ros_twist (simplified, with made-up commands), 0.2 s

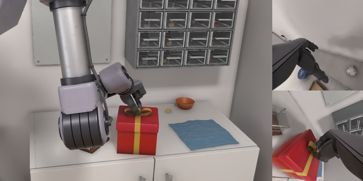R 381 -391 139, 18 -48 -86, 98 13 14, 11, tips 15 33 124, 21 59 125, 5 59 125, -12 42 56, -28 39 51. L 370 352 143, 9 -4 -100, -33 -94 0, 96, tips 15 12 123, 26 -105 124, 5 -106 125, -16 -106 122, -40 -102 103. Base. Camera -756 -413 666, 93 2 -37, 5 -100 5

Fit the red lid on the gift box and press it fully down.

right_twist: {linear: {x: 0.000, y: 0.000, z: -0.025}, angular: {x: 0.00, y: 0.00, z: 0.00}}
right_gripper: {position: 0.000}
right_thumb: {thumb_x: 0.000, thumb_y: 0.000, thumb_z: 0.000}
right_index: {index_x: 0.000, index_y: 0.000, index_z: 0.000}
right_middle: {middle_x: 0.000, middle_y: 0.000, middle_z: 0.000}
right_ring: {ring_x: 0.000, ring_y: 0.000, ring_z: 0.000}
right_little: {little_x: 0.000, little_y: 0.000, little_z: 0.000}
left_twist: {linear: {x: 0.000, y: 0.000, z: 0.000}, angular: {x: 0.00, y: 0.00, z: 0.00}}
left_gripper: {position: 0.096}
left_thumb: {thumb_x: 0.000, thumb_y: 0.000, thumb_z: 0.000}
left_index: {index_x: 0.000, index_y: 0.000, index_z: 0.000}
left_middle: {middle_x: 0.000, middle_y: 0.000, middle_z: 0.000}
left_ring: {ring_x: 0.000, ring_y: 0.000, ring_z: 0.000}
left_little: {little_x: 0.000, little_y: 0.000, little_z: 0.000}
cmd_vel: {linear: {x: 0.000, y: 0.000}, angular: {z: 0.00}}
